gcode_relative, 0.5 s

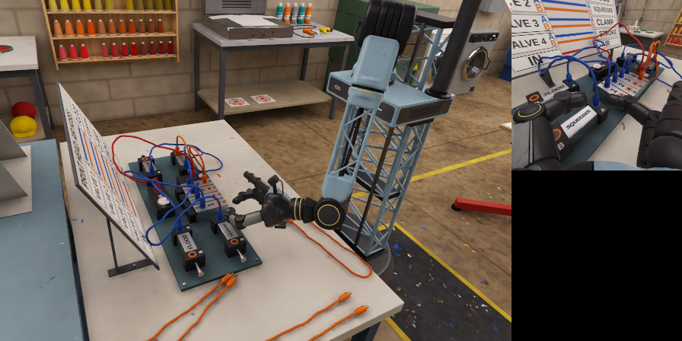R 776 231 111, 66 -71 -25, -73 -68 -1, 29, tips 0 -27 157, 30 125 157, 0 25 160, -30 123 158. Base. Camera 1157 930 746, -46 -71 -54, -87 49 8

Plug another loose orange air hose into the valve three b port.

G91 G1 X-39.4 Y36.3 Z46.4 A4.7 B26.9 C9.5 S27.3
